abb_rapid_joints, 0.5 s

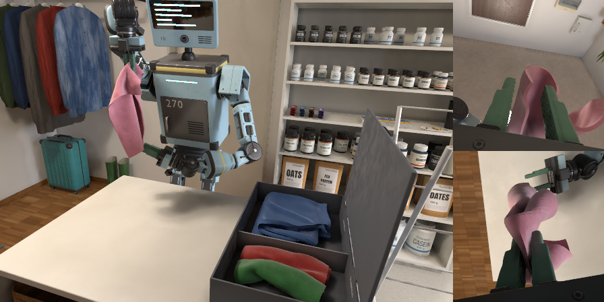R joints 136 -6 -102 35 -53 115 -149, 486 -18 1352, -10 -2 -99, -22 98 0, 8. L joints 32 25 -48 95 -17 36 61, 427 -17 1031, 25 -88 40, 97 24 -9, 31. Torso joints 508. Base. Camera 1450 672 1467, -89 -28 -35, -32 95 4
T_ROB_R: MoveAbsJ [135.8,-5.9,-102.3,34.9,-52.8,115.1,-148.5], vmax, fine, tool0;
T_ROB_R: g_MoveTo 8.0;
T_ROB_L: MoveAbsJ [31.5,25.2,-48.3,94.8,-16.8,35.7,61.2], vmax, fine, tool0;
T_ROB_L: g_MoveTo 30.6;
Set_torso [507.7];
Set_base [0.0,0.0,0.0];

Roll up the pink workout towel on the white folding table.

T_ROB_R: MoveAbsJ [135.9,-5.9,-102.3,34.9,-52.8,115.1,-148.8], vmax, fine, tool0;
T_ROB_R: g_MoveTo 4.3;
T_ROB_L: MoveAbsJ [35.4,21.2,-50.8,93.7,-17.9,31.2,62.2], vmax, fine, tool0;
T_ROB_L: g_MoveTo 26.6;
